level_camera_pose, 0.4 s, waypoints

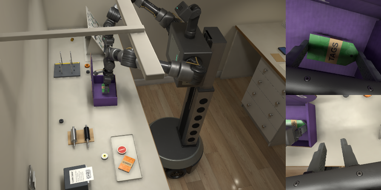R -179 1140 1618, -12 98 -12, -37 7 92, 31. L -168 1307 1437, -13 99 -2, -14 0 99, 95. Base. Camera 1341, 5 69 72, 100 -7 0
R455785654488598488463507592031 L458827609487599498486500599095 B500500500

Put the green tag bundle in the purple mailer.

R455785655 L458831609486599498486500599092
